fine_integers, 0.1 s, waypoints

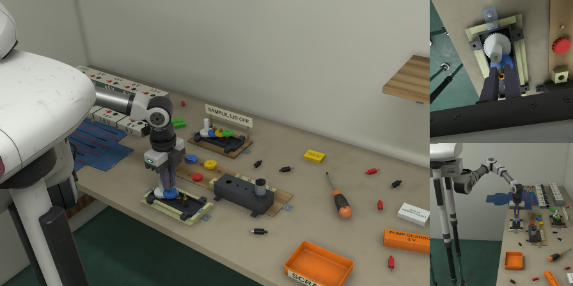R 621 -1 70, -1 -1 -100, 99 -14 -1, 11. Camera -229 -677 892, 72 44 -55, 49 -87 -6
62147,-138,6956,-23693,-20591,168,1100

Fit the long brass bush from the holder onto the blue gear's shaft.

62159,-134,6147,-23749,-20637,225,802
